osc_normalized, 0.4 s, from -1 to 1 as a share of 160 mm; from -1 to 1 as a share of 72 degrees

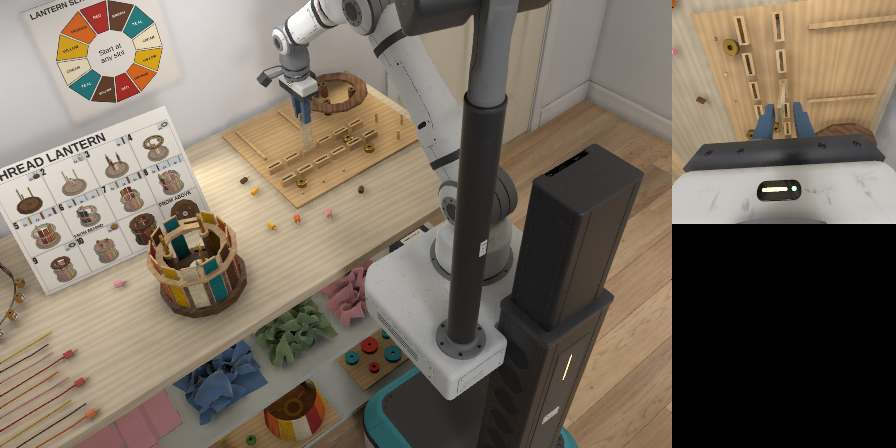R 661 29 135, 0 0 -100, 100 4 0, 26. Base. Camera -519 619 1092, 61 -33 -72, -56 -83 -9

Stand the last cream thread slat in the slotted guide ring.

[0.000, 0.000, 0.000, 0.000, 0.000, 0.000, 1.00, 0.000, 0.000, 0.000]
